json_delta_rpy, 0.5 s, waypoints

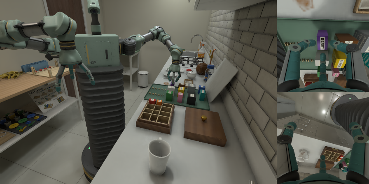R 422 -121 283, 0 0 -100, -70 71 0, 142, tips 0 -82 146, 71 41 146, -71 41 146. L 80 592 89, 0 0 -100, 4 100 0, 45, tips 0 30 147, 26 -15 147, -26 -15 146. Base. Camera 1082 -7 533, -86 25 -44, 27 96 1

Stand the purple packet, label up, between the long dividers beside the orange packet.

{"right": {"position": {"x": 0.1, "y": 0.3, "z": 0.0}, "thumb": {"thumb_x": 0.0, "thumb_y": 0.3, "thumb_z": -0.1}, "index": {"index_x": 0.0, "index_y": -0.1, "index_z": 0.1}, "middle": {"middle_x": 0.0, "middle_y": -0.1, "middle_z": 0.1}}, "left": {"position": {"x": 0.4, "y": 0.0, "z": -20.1}, "rotation": {"roll": 0.0, "pitch": -0.7, "yaw": 0.0}, "thumb": {"thumb_x": 0.0, "thumb_y": -0.4, "thumb_z": -0.1}, "index": {"index_x": -0.2, "index_y": 0.3, "index_z": -0.4}, "middle": {"middle_x": 0.2, "middle_y": 0.2, "middle_z": -0.1}}, "base": {"forward": -0.1, "left": -0.1, "turn_left": 0.0}}
